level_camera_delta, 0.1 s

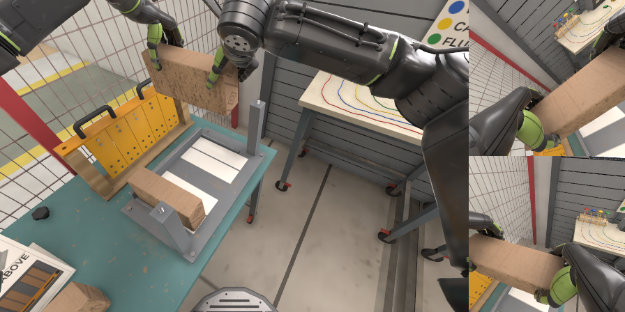R -37 263 464, -47 86 21, 49 5 87, 62, tips 14 10 124, 21 86 126, 4 88 125, -13 89 122, -28 87 110. L -173 258 540, -4 100 -3, -49 -5 -87, 61, tips 16 -9 124, 21 -85 126, 4 -85 126, -13 -85 122, -28 -86 110. Base. Head 0 50. Camera 682, 0 77 64, 100 0 0

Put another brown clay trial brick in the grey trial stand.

R502494499501501500485t507536492i500478498m501486497r501495500l500501500 L503490498501500500485t502462492i500522497m501514497r501506499 B530483490
